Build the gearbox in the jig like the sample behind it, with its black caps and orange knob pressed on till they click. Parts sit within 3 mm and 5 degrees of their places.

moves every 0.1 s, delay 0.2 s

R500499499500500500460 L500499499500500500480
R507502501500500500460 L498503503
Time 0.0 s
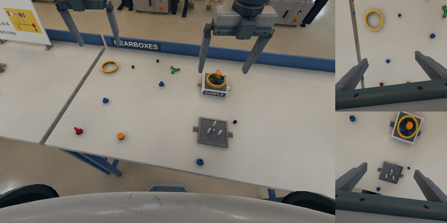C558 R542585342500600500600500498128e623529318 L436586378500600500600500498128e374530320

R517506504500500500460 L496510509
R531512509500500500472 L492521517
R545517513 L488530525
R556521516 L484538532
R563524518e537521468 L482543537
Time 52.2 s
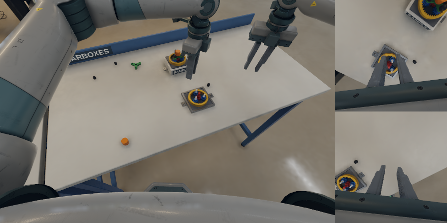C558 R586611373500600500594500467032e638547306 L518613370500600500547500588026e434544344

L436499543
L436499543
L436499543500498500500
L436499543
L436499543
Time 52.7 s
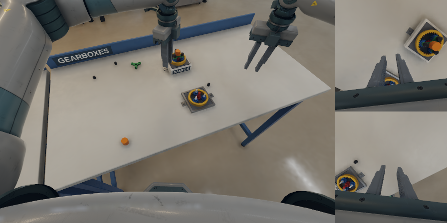C558 R586610373500600500594500467032e639547306 L493613387500600500545500589026e419544342

L436499542501498501500e481502495
L436500542e486501496
L437505541e492503498
L439516540501499500500
L447528535501498500500
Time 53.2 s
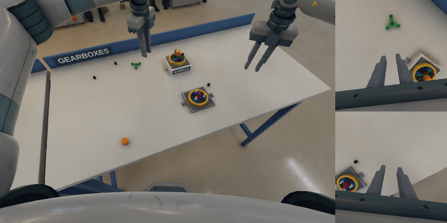C558 R586611373500600500594500467032e639547306 L469614404500600499543500590026e411545340

L458540527
L471544518
L481541511
L488530506
L493517503
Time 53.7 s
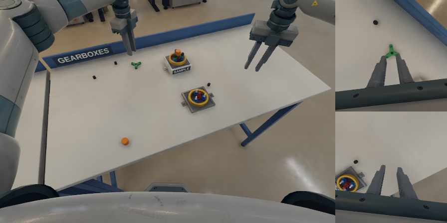C558 R586610373500600500594500467032e639546306 L452626415500600499542500591026e411553340

hold
L499502499
hold
hold
hold
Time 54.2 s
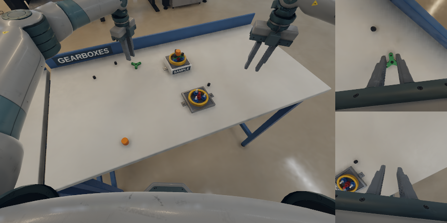C558 R586610373500600500594500467032e639546306 L449632417500600500542500591026e411556340

L500505498
L500512498500499500500
L500519498
L500522498
L500520498e510512502
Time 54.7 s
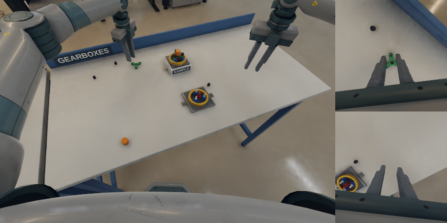C558 R586610373500600500594500467032e639546306 L450635417500600500541500591026e412557340

L500517498e509508502
L499511498
hold
hold
L499499499500500500474
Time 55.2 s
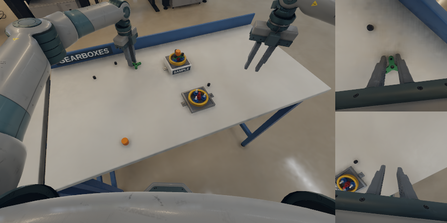C558 R586610373500600500594500467032e639547306 L450641417500600500541500591026e413560340

hold
hold
hold
hold
hold
L499489498
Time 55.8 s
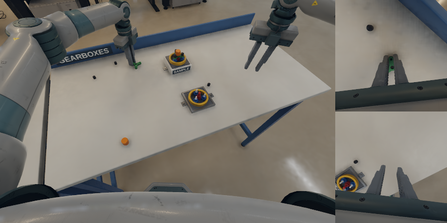C558 R586610373500600500594500467032e639546306 L450641417500600500541500591013e413560340

L499477498500501500500
L499460498500504500500
L500448497500508500500
L505439495500511500500
L511437490500512500500
L525447481499513500500e503471500
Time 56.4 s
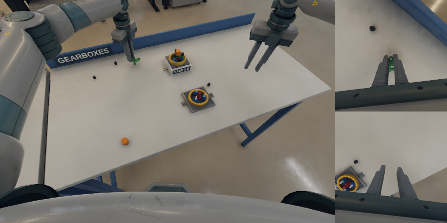C558 R586610373500600500594500467032e639546306 L450630417500600500545500589013e411553340

L538461472499513500500
L550478464499513500500
L556489460500513500500
L558496458500513499500
L558498458499513499500e516498503
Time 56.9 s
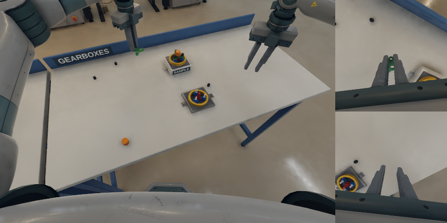C558 R586611373500600500594500467032e639547306 L462614408499600500560500580013e411545340

L558499457499513499500
L559499457499513500500
L558499457500513500500
L559498457500513500500
L558499458500514499500
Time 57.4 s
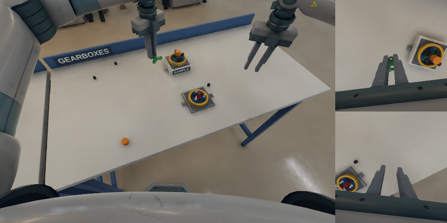C558 R586611373500600500594500467032e639547306 L485613393500600500573500568013e418544342

L558499458499514499500e538499505
L558499458499514499500
L558500458500513500500
L557506458500513500500
L555513460500513500500
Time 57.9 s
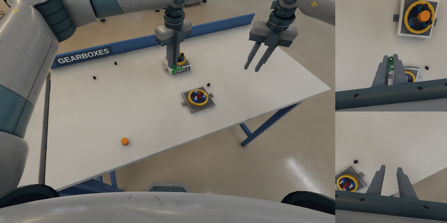C558 R586611373500600500594500467032e639547306 L508613377500600500584500554013e432544344

L547524465500512499500
L537531472500511499500
L526533480500508499500
L517529487500506499500e518516499
L509519492e510511499
